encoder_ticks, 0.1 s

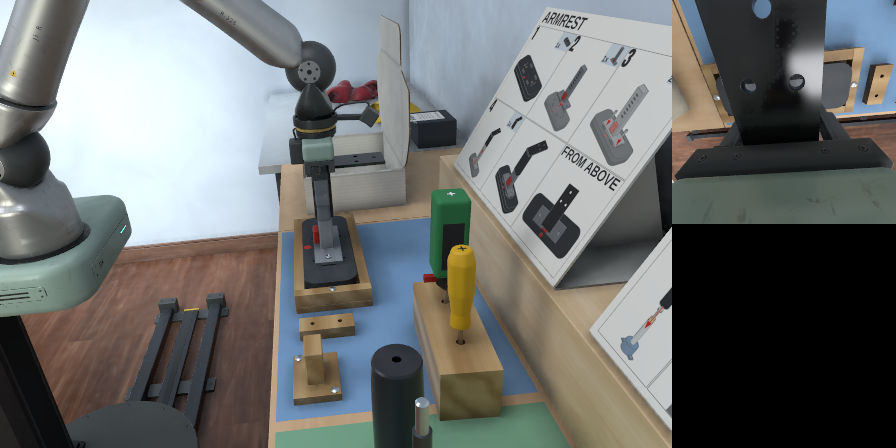R joints 9 29 3 103 -2 49 -4, 547 -56 124, 0 0 -100, -1 -100 0, 76. Torso joints 430. Camera 534 -879 485, 4 90 -44, 99 -8 -7
2149,2373,2086,3215,2025,2607,2003,76,430

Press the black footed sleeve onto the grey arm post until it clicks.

2150,2361,2086,3211,2026,2623,2002,76,430
